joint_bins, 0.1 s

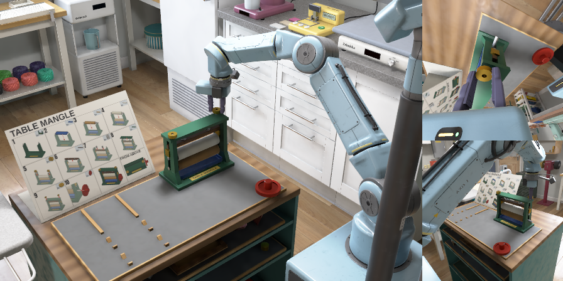R joints 13 47 30 67 -47 85 -132, 686 20 206, 0 0 -100, -83 -55 0, 27. Torso joints 546. Base. Camera -486 949 1005, 68 -51 -52, -61 -79 -2

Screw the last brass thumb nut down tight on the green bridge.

124 126 121 130 135 126 165 0 128 128 128 128
